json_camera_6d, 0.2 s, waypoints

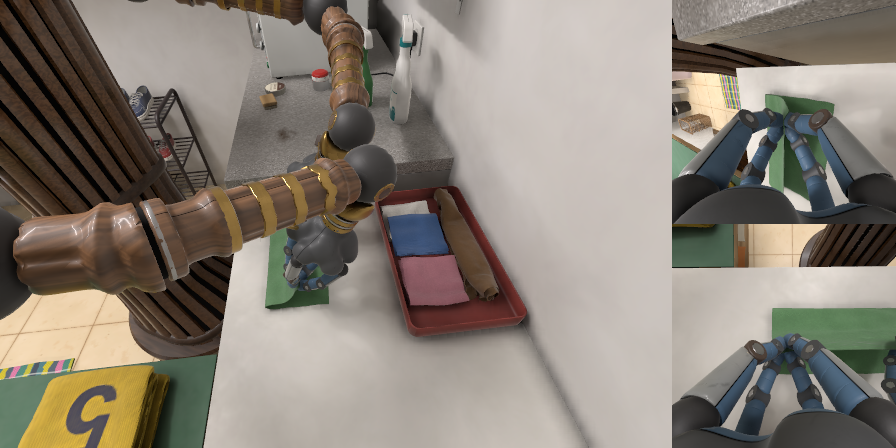R -77 109 621, -44 64 63, 57 -35 74, 0, tips 0 -7 181, 12 -1 183, 0 11 183, -12 4 182. L -96 -27 754, -44 51 74, 62 -43 66, 2, tips 0 10 178, 11 -1 177, 1 -11 177, -11 1 178. Base. Camera 1419, -5 -68 -74
{"right": {"position": [-0.077, 0.109, 0.621], "rotation": [-0.695, -0.686, 0.213, 0.572, -0.348, 0.743], "gripper": 0.000, "thumb": [0.000, -0.007, 0.181], "index": [0.012, -0.001, 0.183], "middle": [0.000, 0.011, 0.183], "ring": [-0.012, 0.004, 0.182]}, "left": {"position": [-0.096, -0.027, 0.754], "rotation": [-0.649, -0.750, 0.129, 0.623, -0.426, 0.656], "gripper": 0.002, "thumb": [0.000, 0.010, 0.178], "index": [0.011, -0.001, 0.177], "middle": [0.001, -0.011, 0.177], "ring": [-0.011, 0.001, 0.178]}, "base": [0.000, 0.000, 0.000]}

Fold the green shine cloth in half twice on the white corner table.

{"right": {"position": [-0.065, 0.117, 0.630], "rotation": [-0.671, -0.718, 0.185, 0.548, -0.312, 0.776], "gripper": 0.000, "thumb": [0.000, 0.017, 0.165], "index": [-0.026, 0.000, 0.156], "middle": [0.000, -0.026, 0.157], "ring": [0.026, 0.000, 0.156]}, "left": {"position": [-0.083, -0.020, 0.765], "rotation": [-0.614, -0.784, 0.099, 0.605, -0.386, 0.696], "gripper": 0.000, "thumb": [0.000, -0.007, 0.166], "index": [-0.013, 0.000, 0.160], "middle": [0.000, 0.013, 0.160], "ring": [0.016, 0.000, 0.159]}, "base": [0.000, 0.000, 0.000]}
